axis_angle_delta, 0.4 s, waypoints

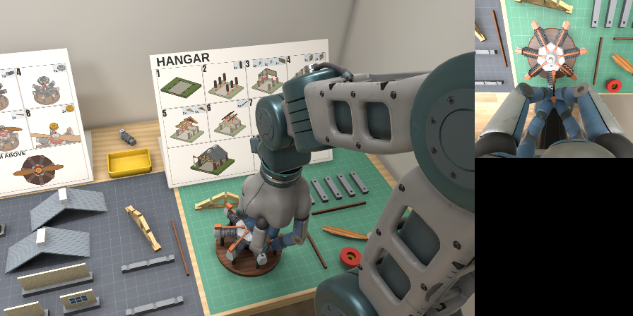R 442 111 123, 1 0 -100, -55 -83 0, 11, tips 0 -15 157, 15 0 157, 0 16 158, -15 0 158. Base. Camera 48 234 688, 72 -11 -68, -10 -99 5

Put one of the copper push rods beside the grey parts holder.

position: 8.9 -5.3 -0.8; rotation: -0.09 0.55 -0.83 0.6; gripper: 0.0; thumb: 0.0 0.3 -0.1; index: -0.4 0.0 -0.2; middle: 0.0 -0.4 -0.2; ring: 0.4 0.0 -0.2
base: 0.0 0.0 0.0
